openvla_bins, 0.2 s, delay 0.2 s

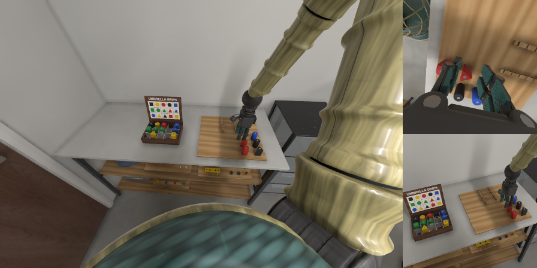R 227 1 769, -1 70 71, 8 -71 70, 44. Base. Head -24 46. Camera 660, 0 -70 -72

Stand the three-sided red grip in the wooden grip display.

132 131 131 128 128 128 101 128 128 128 128 128
